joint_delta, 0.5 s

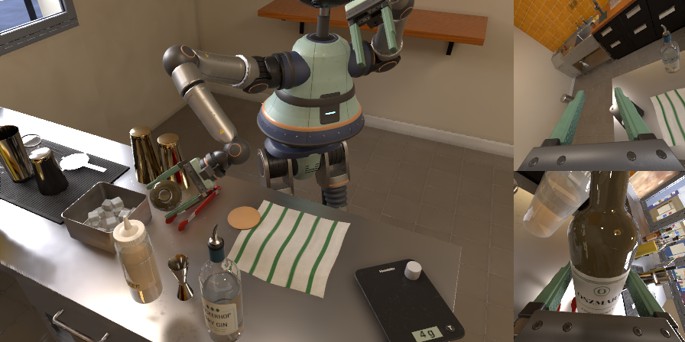R joints -37 124 12 106 58 -94 -99, 390 -595 156, -2 -89 -45, -64 -34 69, 76. L joints 145 -17 -106 38 -72 64 3, 549 -147 530, 84 -27 -47, -52 -65 -56, 52. Torso joints 383. Camera 1181 -593 821, -75 24 -61, 32 95 -2

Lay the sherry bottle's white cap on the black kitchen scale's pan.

R617410436563372539576490 L502504500507499499503500
